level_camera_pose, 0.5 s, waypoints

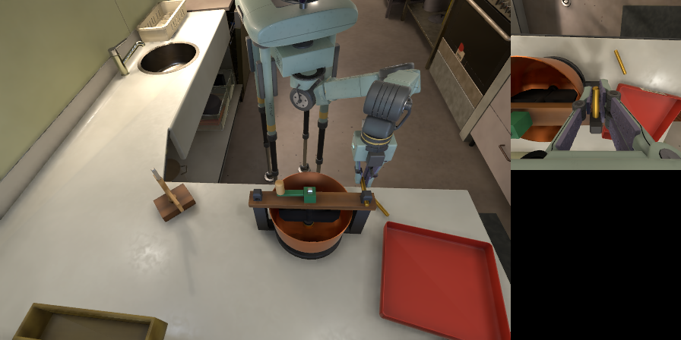R 220 589 428, 1 100 -1, 100 -1 -10, 11. Base. Camera 1672, -9 77 63, 99 12 0
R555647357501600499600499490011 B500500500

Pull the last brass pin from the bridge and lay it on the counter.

R556647371501600499600499490006
